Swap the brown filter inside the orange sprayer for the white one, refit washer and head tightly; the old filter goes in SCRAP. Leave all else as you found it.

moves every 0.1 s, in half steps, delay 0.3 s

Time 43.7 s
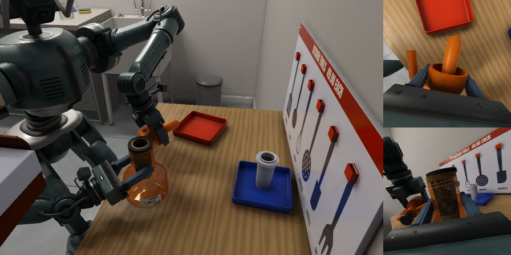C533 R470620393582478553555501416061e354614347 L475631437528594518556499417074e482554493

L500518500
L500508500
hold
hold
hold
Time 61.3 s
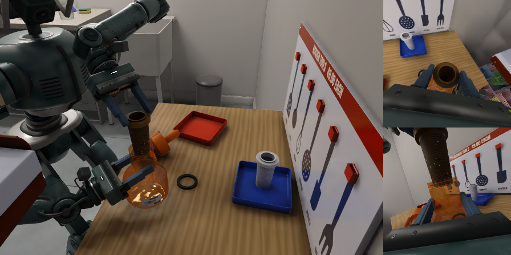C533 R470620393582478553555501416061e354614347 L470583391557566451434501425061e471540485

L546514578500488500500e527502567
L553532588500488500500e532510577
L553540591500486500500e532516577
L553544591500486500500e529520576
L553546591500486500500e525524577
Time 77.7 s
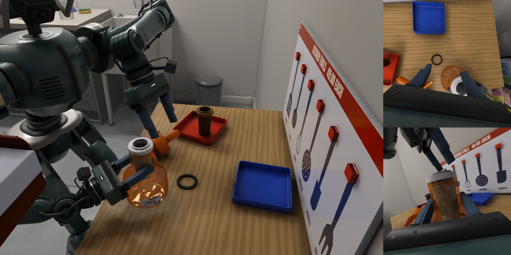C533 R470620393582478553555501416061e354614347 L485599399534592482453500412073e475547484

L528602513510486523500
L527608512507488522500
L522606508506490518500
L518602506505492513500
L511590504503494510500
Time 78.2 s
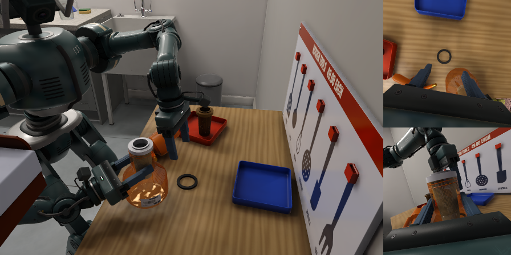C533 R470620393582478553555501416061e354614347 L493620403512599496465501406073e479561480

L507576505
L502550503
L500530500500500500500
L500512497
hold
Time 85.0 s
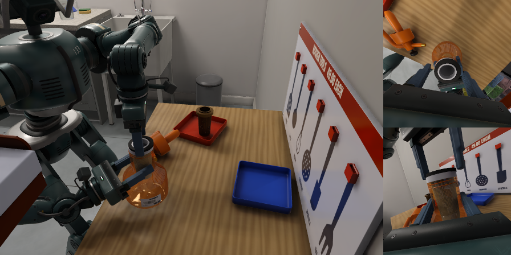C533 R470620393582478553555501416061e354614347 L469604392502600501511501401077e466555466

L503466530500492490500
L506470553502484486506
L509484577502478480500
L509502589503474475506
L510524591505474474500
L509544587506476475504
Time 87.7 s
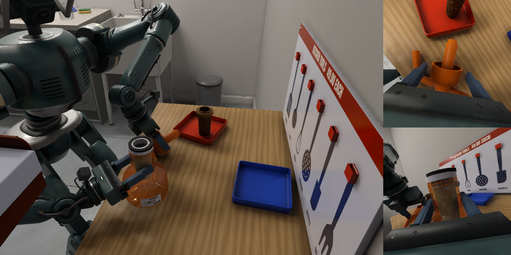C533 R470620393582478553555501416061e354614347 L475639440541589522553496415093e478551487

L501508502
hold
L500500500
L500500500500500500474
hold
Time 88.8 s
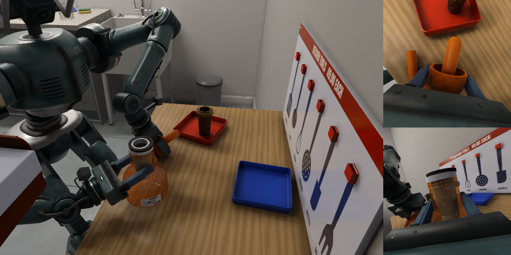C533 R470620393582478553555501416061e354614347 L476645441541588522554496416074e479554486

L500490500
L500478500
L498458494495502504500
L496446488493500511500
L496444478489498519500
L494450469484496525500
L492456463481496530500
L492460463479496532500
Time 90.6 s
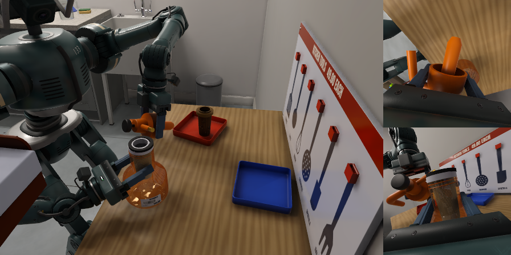C533 R470620393582478553555501416061e354614347 L471614421485598484562496421074e486556504

L490454462476496531500
L490454462477496528500
L492452461475496530500
L493452462475496530500
L493452462475496530500
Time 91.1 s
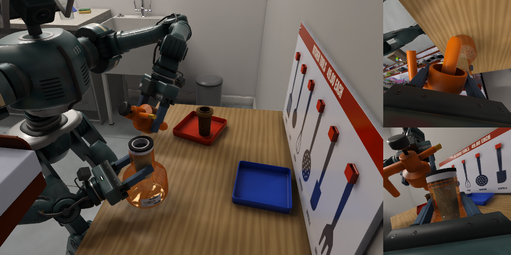C533 R470620393582478553555501416061e354614347 L468603410460584463565498424074e488563505

L493452462475496530500
L493454462474496528500
L493458462474496528500
L494462464474496528500
L496468465474496528500
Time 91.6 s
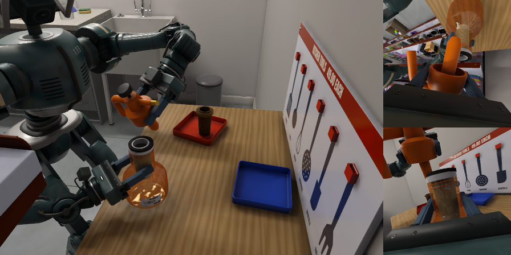C533 R470620393582478553555501416061e354614347 L466590400443561445568499427074e489571504

L497476467475498527500
L497486470477498523500
L498502478482498516500
L497516487490498510500
L499530496
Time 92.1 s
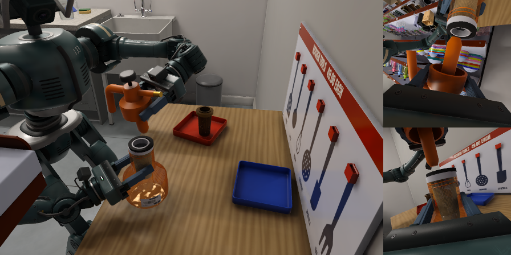C533 R470620393582478553555501416061e354614347 L465581391433531433571499429074e489582500

L499540498498500501500
L500552500
L500556500
L500552500
L500546500
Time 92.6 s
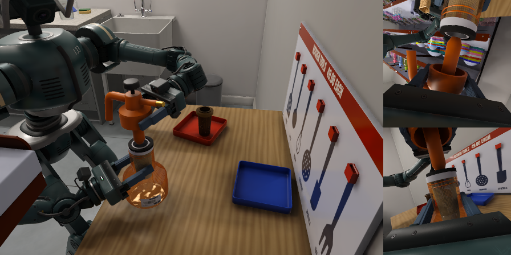C533 R470620393582478553555501416061e354614347 L464586387431519430572499430074e489590499

L500532500
L500518500
L500508500
hold
hold
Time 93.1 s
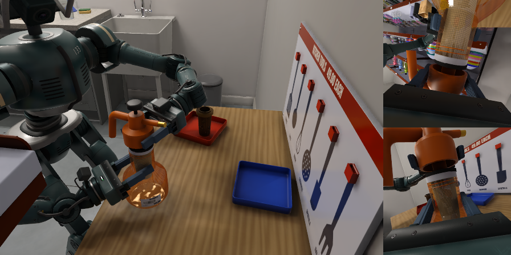C533 R470620393582478553555501416061e354614347 L464598387431518430571499430074e488597499

hold
L501502502
L501506502
L502510503
L500510503
L498510501
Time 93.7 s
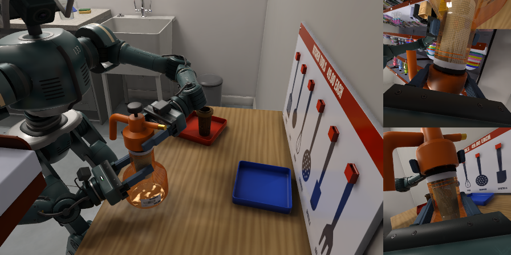C533 R470620393582478553555501416061e354614347 L464600387431519430571499430074e488598499

L497510500
L498510501
L498510501
L500510500
L500512500
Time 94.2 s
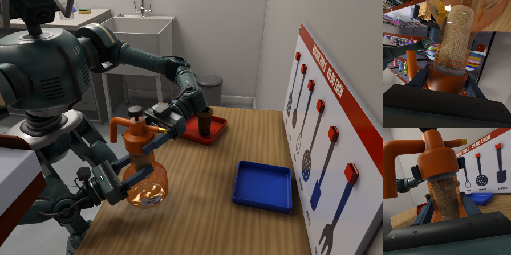C533 R470620393582478553555501416061e354614347 L464603388431519430571499430074e487599500

L500512500
L500512500
L500510500
L500510500
L500510500
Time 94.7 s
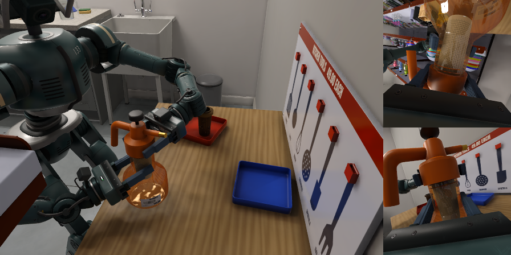C533 R470620393582478553555501416061e354614347 L464606388431519430571499430074e487601500

L500512500
R500500500500500500500 L500500500500500500500
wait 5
L500500500499500498517
hold
hold
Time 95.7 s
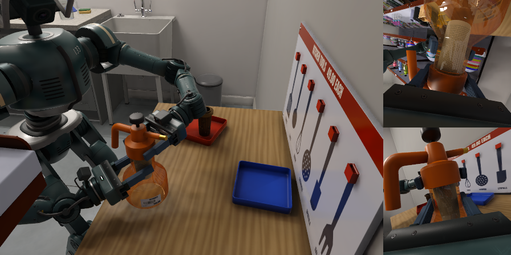C533 R470620393582478553555501416061e354614347 L464607388431519430572500430074e487602500

hold
L501500502500500500504
L506496508
L512492516502500499506
L520484522507502492500
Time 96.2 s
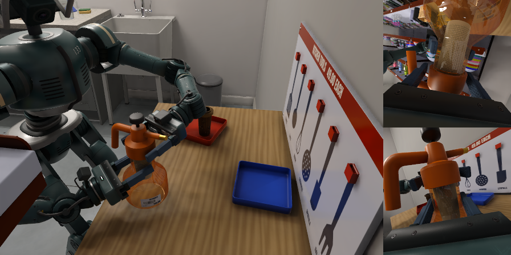C533 R470620393582478553555501416061e354614347 L464607388431519430571499430095e487602500

L527480527512506486500
L527474527518510481500
L524474527520512477500
L522470528523512474500
L524472527525512473500
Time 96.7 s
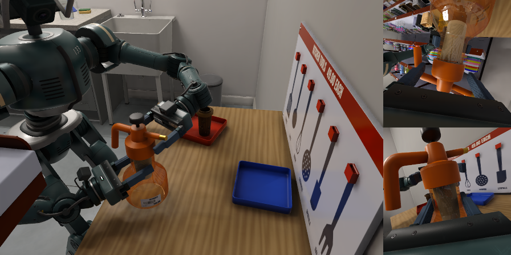C533 R470620393582478553555501416061e354614347 L469604393431527433570498428101e489597503

L524470527523512472500
L524470527521512471500
L528470529521512471500
L525470526521512471500
L515472516521510471500
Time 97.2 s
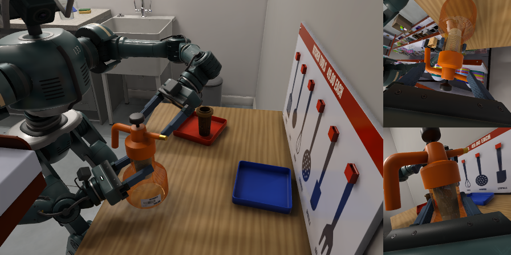C533 R470620393582478553555501416061e354614347 L475596400435556449561498421101e489580500

L498474501521510471500
L476480476519512470500
L456484453518512471500
L446490443517512469500
L449500448517512469500
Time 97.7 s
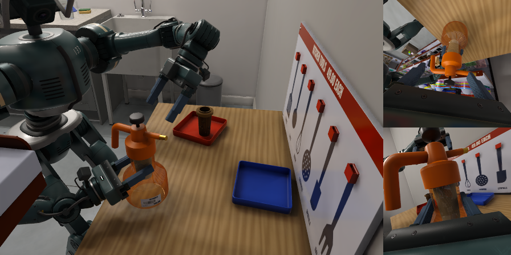C533 R470620393582478553555501416061e354614347 L479588404449579467552499415101e485564493

L463516463515512468500
L480532478515512468497
L495546491514512469500
L503552498513512467496
L506552501513512467500
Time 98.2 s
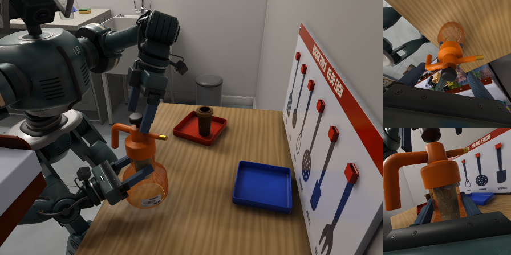C533 R470620393582478553555501416061e354614347 L468588393468594484543499410101e472554473

L506546501511510471500
L503534500508508478500
L503522500505504486500
L500510500502502493500
hold
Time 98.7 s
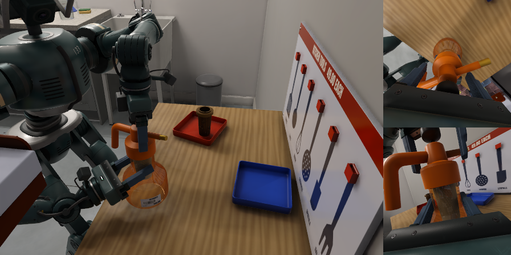C533 R470620393582478553555501416061e354614347 L468601392497600499533500406094e467554468

hold
L500500500500500500470
hold
hold
hold
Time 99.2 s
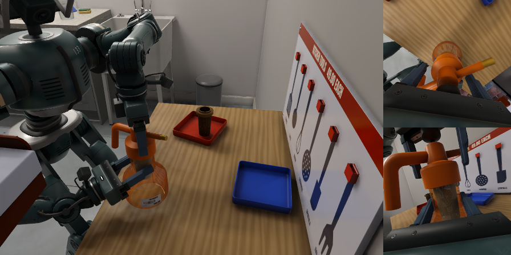C533 R470620393582478553555501416061e354614347 L468603392502600500531500405094e466554466

hold
hold
hold
L500500500500528500500
L500500500500572500500
L500500500501600502500
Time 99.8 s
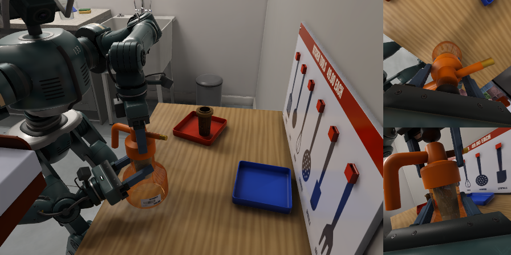C533 R470620393582478553555501416061e354614347 L469603392502600500531500405074e466554466

L500500500501608502500
L498500501501610502500
L500500503501612502500
L500500503503612500500
L500500503503610500500
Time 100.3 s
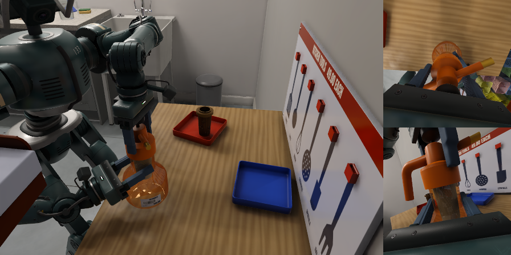C533 R470620393582478553555501416061e354614347 L469603392502600500460501408074e466556466

L500500500502612499500
L501500502502612499500
L501500502502612499500
L501500502503612498500
L501500502503612498500
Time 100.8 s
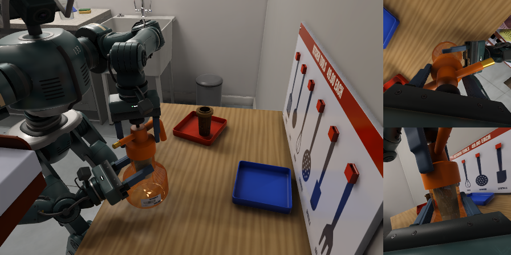C533 R470620393582478553555501416061e354614347 L468604392501600499401501486074e468559466

L501500502503612498500
L501500502502612499500
L501500502502612499500
L501500502500610497500
L501500502500612497500
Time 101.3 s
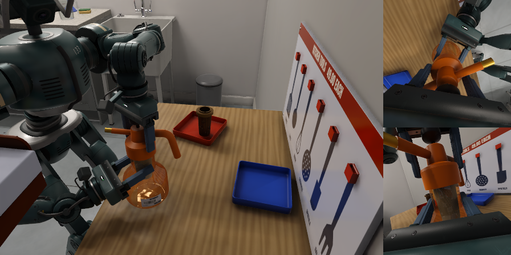C533 R470620393582478553555501416061e354614347 L468604392501600500435500576074e468561466

L503500500500612497500
L503500500500612497500
L503500500500612497500
L502500499500612497500
L502500499500612497500
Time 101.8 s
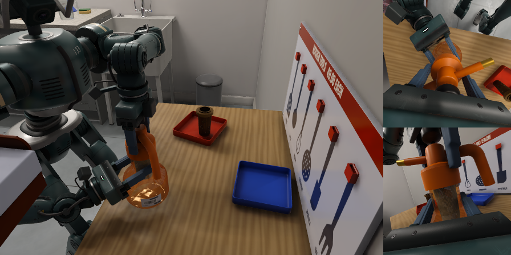C533 R470620393582478553555500416061e354614347 L468604392501600501530499595074e469563466

L502500499500610497514
L501500502499584498500
L500500500499540498500
hold
L499500498500502500500
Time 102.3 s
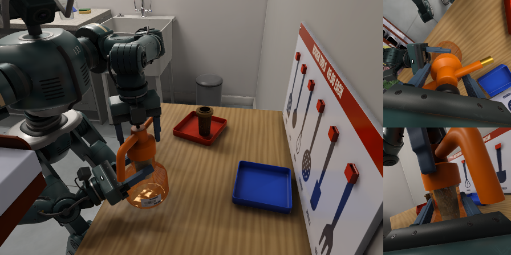C533 R470620393582478553554501416061e354614347 L469604392502600501596498528081e469564465

L500490500
L500478500
L500458500
L500438500
L498438501
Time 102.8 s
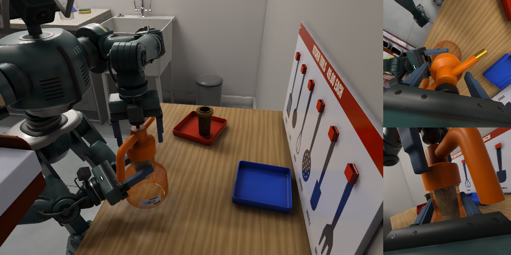C533 R470620393582478553555501416061e354614347 L469603392502600500598498518088e469564465

L497452500
L500474500500472500500
L502490499500428500500
L502498499500426500500
L500500500500460500500
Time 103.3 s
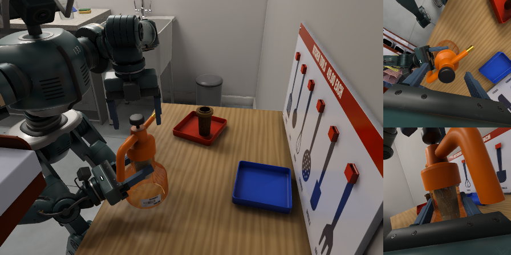C533 R470620393582478553555501416061e354614347 L468590392502600500598498519088e464557464

hold
hold
L500500500500494500500
L500500500500456500500
L500500500500414500500
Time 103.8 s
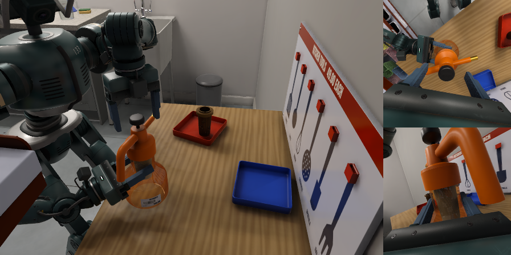C533 R470620393582478553555501416061e354614347 L469589392502600500583498556088e464556463

L500500500500392500500
L500500500499390498500
L500500500499388498500
L500500500498388501500
L500500500498390501500
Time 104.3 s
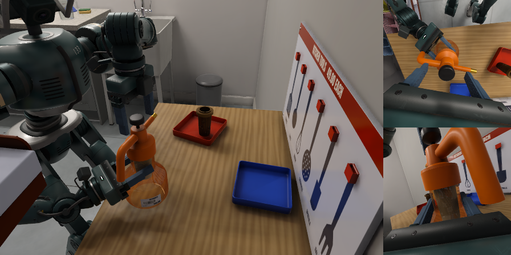C533 R470620393582478553555501416061e354614347 L469589392502600501536499593088e463556463

L500500500500388500500
L500500500499388498500
L500500500499388498500
L500500500498390501500e498488504
L500500500498388501500
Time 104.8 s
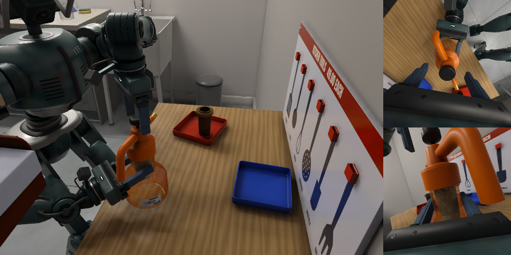C533 R470620393582478553555501416061e354614347 L468589392501600501440500580088e463555464

L500500500500388500500
L500500500500390500500
L499500498500388500500
L500500500499388498500
L500500500499388498500
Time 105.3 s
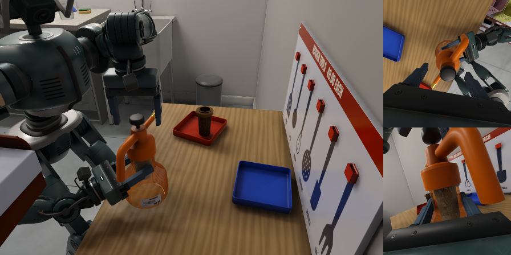C533 R470620393582478553555501416061e354614347 L469589392501600501400501493088e462552464

L500500500500390500500
L500500500498388501500
L498500501500388500500
L501500502500388500500
L499500498500390500500
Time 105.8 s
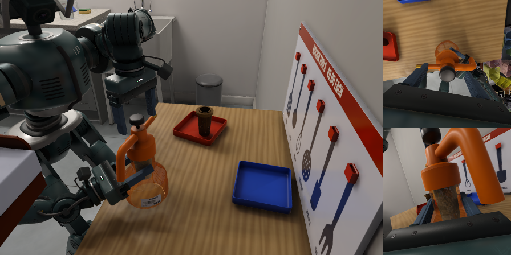C533 R470620393582478553555501416061e354614347 L469589392501600500453501412088e462551465

L500500500499388498500
L500500500499388498500
L500500500500388500500
L499502498498394501500
L500514500500432500500
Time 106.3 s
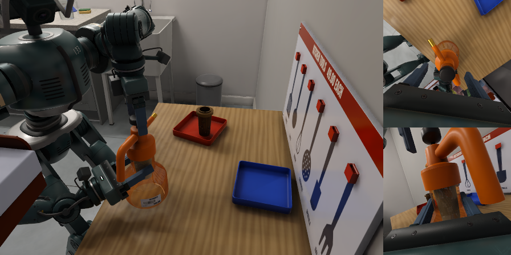C533 R470620393582478553555501416061e354614347 L468589392502600500550499413088e461549465

L501528502
L498552501500496500500
L500564500
L500558500
L500540500
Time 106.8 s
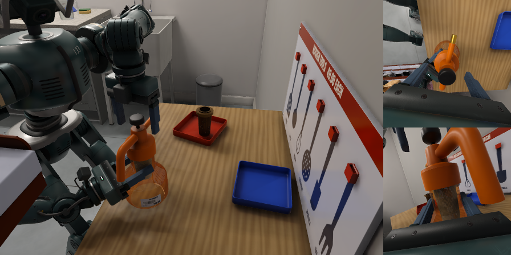C533 R470620393582478553555501416061e354614347 L469593392502600501590498457088e461548465

L498520501
hold
L500500500
L500500500500500500476
hold
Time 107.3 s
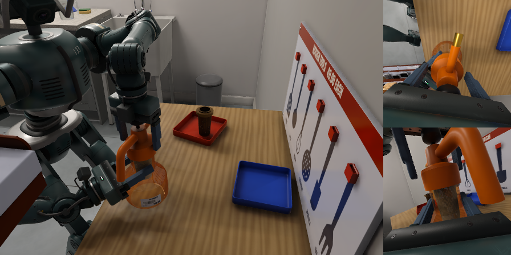C533 R470620393582478553555501416061e354614346 L469604392502600500590498457088e465552467

hold
hold
hold
hold
L500500500500544500500
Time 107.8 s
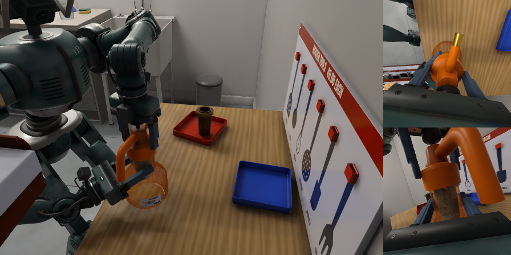C533 R470620393582478553555501416061e354614346 L469604392502600500590498457074e465552467

L500500500500588500500
L500500500500606500500
L500500500501606502500
L500500500503608500500
L500500500502608499500
L498500501502608499500
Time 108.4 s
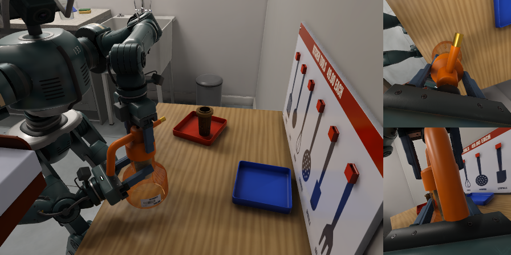C533 R470620393582478553555501416061e354614346 L469604392502600500567499425074e466554467

L501500502503608500500
L501500502503610500500
L500500503502610499500
L500500503502608499500
L501500502503606498500
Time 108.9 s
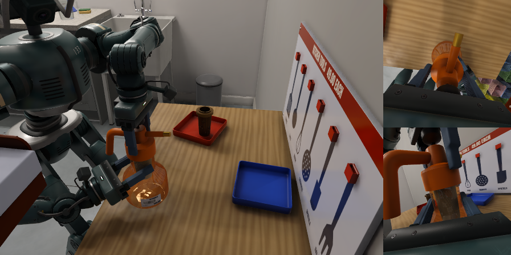C533 R470620393582478553555501416061e354614347 L469604392501600500467500406074e467557467

L500500500503608498500
L501500502503608498500
L501500502502608499500
L501500502500606497500
L501500502500608497500
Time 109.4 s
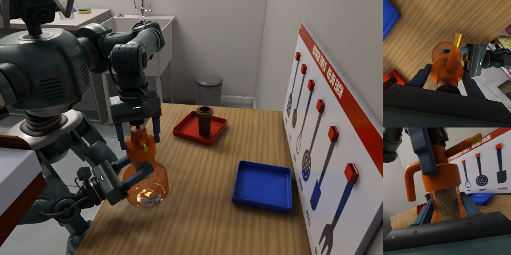C533 R470620394582478553555500416061e354614347 L468605392501600500403501475074e468560466

L501500502502608496500
L503500500500608497500
L503500500500602497500
L503500500500580497500
R498500501500498500500 L500500500500498500500
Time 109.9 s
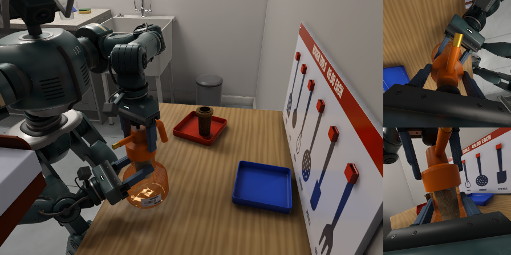C533 R470620394582478553555500416061e354614347 L468605392501600500425500566074e469562466

hold
hold
hold
hold
L500500500498504501500
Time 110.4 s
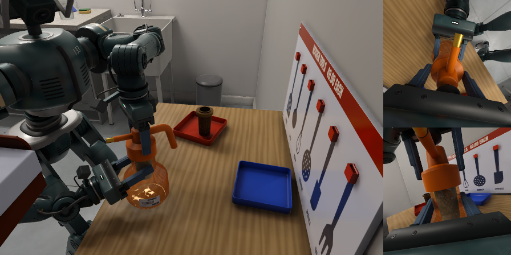C533 R470620393583479552553499415061e354614347 L469605392501600500450500587074e468562466

L500500500498506501500
L499500498500510500500
L499500498500510500517
hold
hold
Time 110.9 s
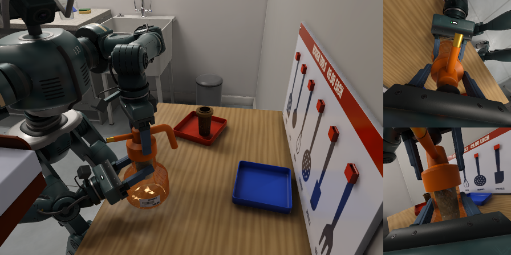C533 R470620393583479552553499415061e354614347 L469605392501600500453500588074e469562466

hold
L500498500
L500486500
L500470500
L500448500
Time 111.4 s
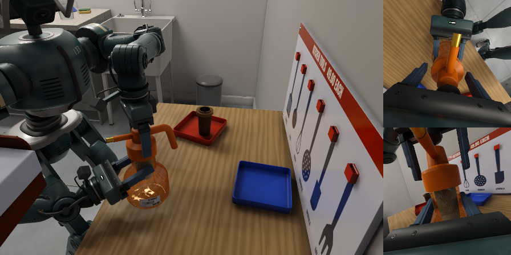C533 R470620393583479552553499415061e354614347 L469605391501600500456500590091e468562466

L500428500
L498416501
L498416501
L500436500
L500458500
